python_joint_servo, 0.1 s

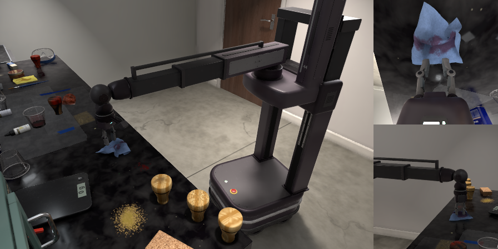R joints -10 188 188 0 -90 62, 893 153 938, 0 0 -100, 78 62 0, 25. Torso joints 633. Camera 917 1022 1515, -32 -79 -53, -93 38 -1
arm.servo_j([-0.179, 0.188, 0.188, 0.003, -1.570, 1.080])
arm.gripper.move(0.025)
torso.move(0.633)

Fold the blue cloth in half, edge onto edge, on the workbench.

torso.move(0.608)
